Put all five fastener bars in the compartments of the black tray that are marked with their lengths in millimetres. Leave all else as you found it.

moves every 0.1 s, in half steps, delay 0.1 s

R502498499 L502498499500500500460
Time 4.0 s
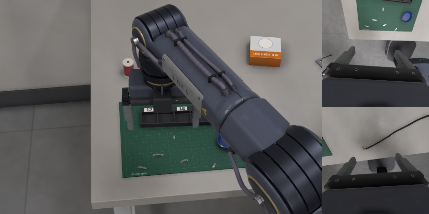C550 R603714418500600500600500503110e657636365 L497693399500600500600500503110e537632332

L509506500500504500460
L519518504500512500460
L535534509501518502500
L547548516501522502460
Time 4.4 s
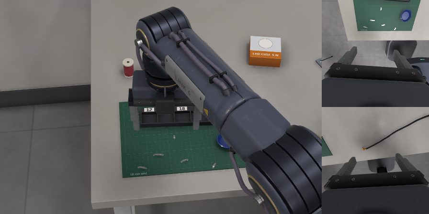C550 R603714418500600500600500503110e657636365 L499696400500600500600500497093e537632332

L554558518500522500460
L557566521500524500460
L559572520502526499460
L556574519502526499471
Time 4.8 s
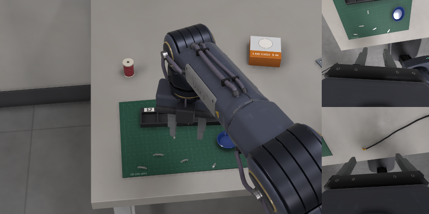C550 R603714418500600500600500503110e657636365 L510709404500600500598500481036e537632333

L551574517500526500500
L550578515500526500500
L543578514500526500500
L535574511500524500500
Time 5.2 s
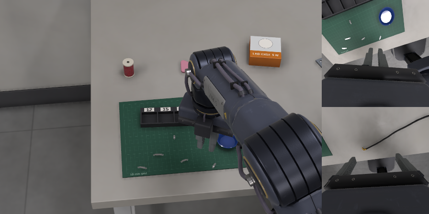C550 R603714418500600500600500503110e657636365 L520725408500600500593500463014e536633338

L526564508500520500500
L515546504502516499500
L509528500502512499500
hold
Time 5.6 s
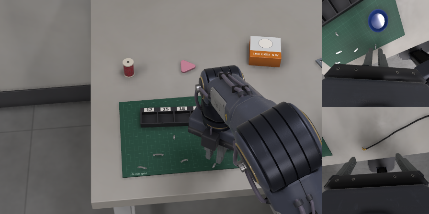C550 R603714418500600500600500503110e657636365 L524737410500600500587500451014e535636344

hold
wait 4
L503496497
hold
hold
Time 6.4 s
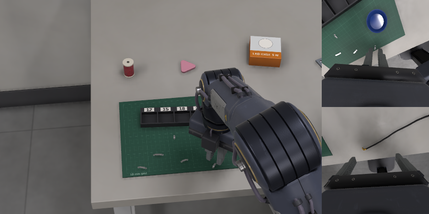C550 R603714418500600500600500503110e657636365 L524738410500600500586500450014e534636345

hold
L502510499
L501520502501500502500
L500528500
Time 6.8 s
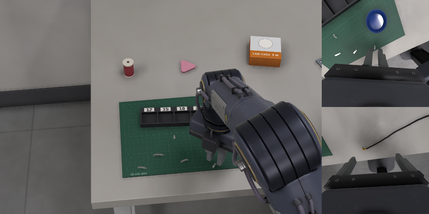C550 R603714418500600500600500503110e657636365 L525739410500600500586500450014e534636345

L502526499
L502518499
L502510499
hold
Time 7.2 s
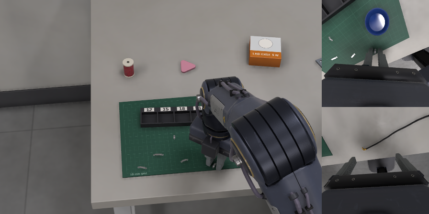C550 R603714418500600500600500503110e657636365 L524744410500600500586500450014e533637348

hold
L501500497500500500486
hold
hold
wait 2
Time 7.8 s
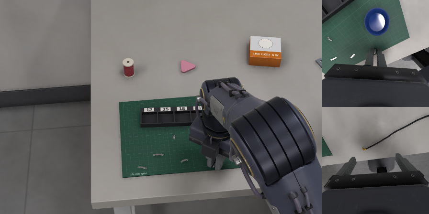C550 R603714418500600500600500503110e657636365 L524744410500600500586500450003e533638348

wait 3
L504484498
L502470499
R503498497 L493462510500492500500
L482464523500484500500
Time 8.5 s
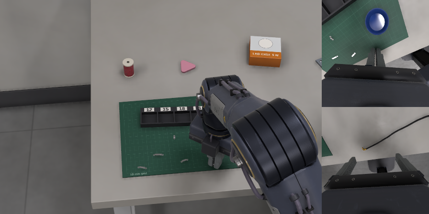C550 R603714418500600500600500503110e657636365 L524742410500600500586500450004e534637347

L469474542500476500500
L456488554500474500500
L448496565500472500500
L447498567501472502500
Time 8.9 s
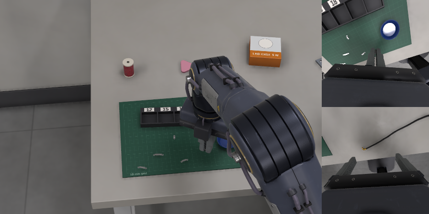C550 R603714418500600500600500503110e657636365 L518737418500600500593500463004e533639351

L446498570501470502500
L447498567503470501500
L447498563503472501500
L452498559500474500500
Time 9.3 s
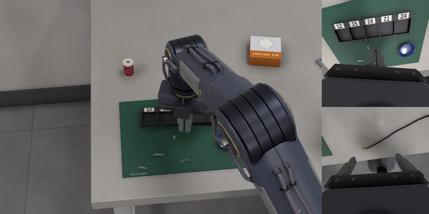C550 R603714418500600500600500503110e657636365 L507737432500600500599500483004e530647364

L464504547500476500500
L475510533501480502500
L487506515501488502500
L497500503
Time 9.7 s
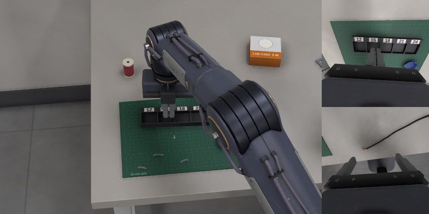C550 R603714418500600500600500503110e657636365 L499738442500600500600500500004e528656373

L502498499502498499500
hold
hold
L501504497
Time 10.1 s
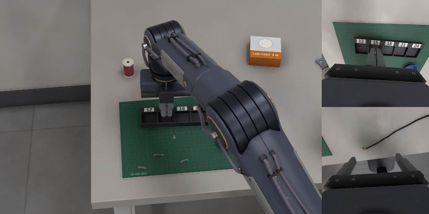C550 R603714418500600500600500503110e657636365 L498738443500600500600500503004e528657374

L500512496501498502500
L501518497
L502516499
L502512499
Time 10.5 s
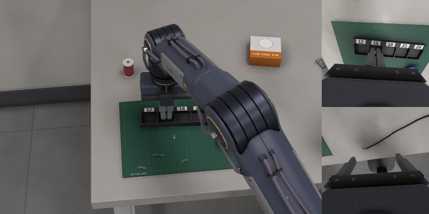C550 R603714418500600500600500503110e657636365 L498741443500600500600500504004e528657374

L501508497500500500510
L501502497500500500505
hold
hold
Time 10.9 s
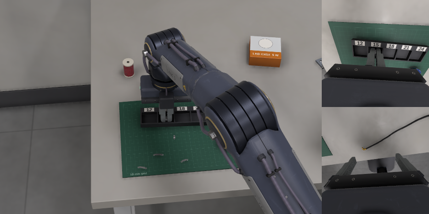C550 R603714418500600500600500503110e657636365 L498743443500600500600500504004e528658374

hold
hold
hold
hold
L502484499
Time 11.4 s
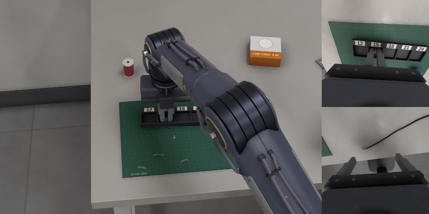C550 R603714418500600500600500503110e657636365 L498743443500600500600500503007e528658374

L503470497
L507466486500502500500
L512472473500504500507
L517484455500506500500
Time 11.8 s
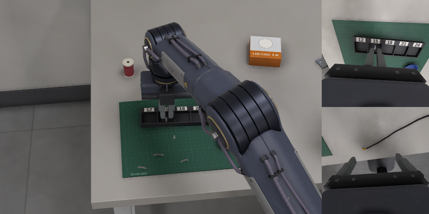C550 R603714418500600500600500503110e657636365 L498738441500600500600500503007e528656373

L523494444500506500500
L521510449500506500500
L516520462500506500500
L509518481
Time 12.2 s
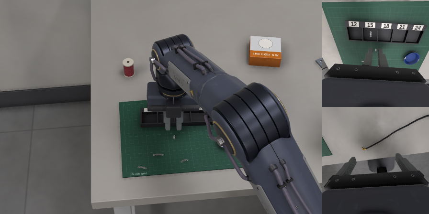C550 R603714418500600500600500503110e657636365 L502739432500600500600500498014e529649365

hold
hold
hold
L501504497
L501512497500498500500
